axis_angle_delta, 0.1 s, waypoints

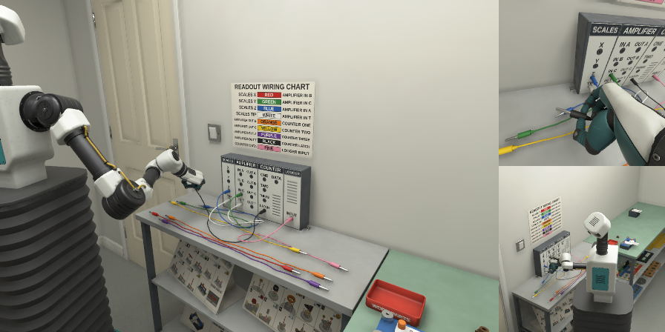R 431 -414 128, 39 25 -88, 51 -86 -2, 2, tips 18 34 106, 18 58 107, 7 45 63, -10 42 56, -22 42 51. Base. Camera -756 -966 595, 93 23 -28, 23 -97 -2

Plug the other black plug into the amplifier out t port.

position: -2.2 -9.6 0.4; rotation: -0.03 0.00 -1.00 20.6; gripper: 0.1; thumb: 0.1 0.9 -0.4; index: 0.2 -0.8 -0.4; middle: 0.0 -0.1 0.1; ring: 0.0 0.1 -0.1; little: 0.1 -0.1 0.1
base: 0.0 0.0 0.0
